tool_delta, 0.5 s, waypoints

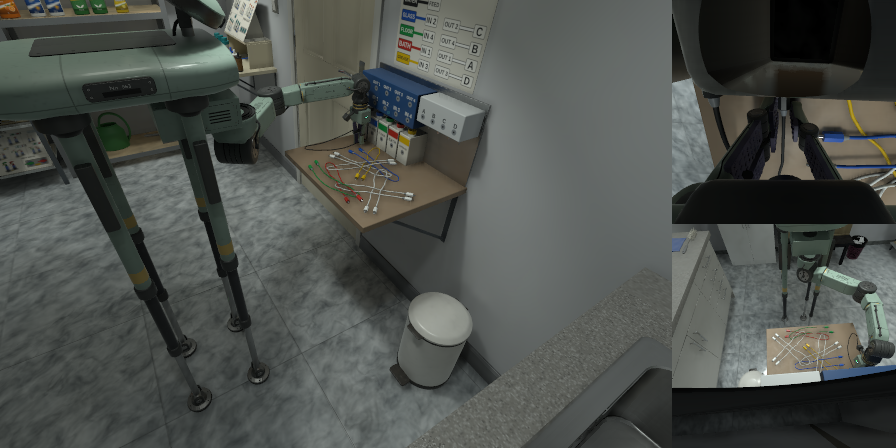R 124 672 1427, 7 100 5, 55 1 -84, 13. Base. Camera 1495, 2 63 78, 100 -2 0

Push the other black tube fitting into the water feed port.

R486463331499500504487
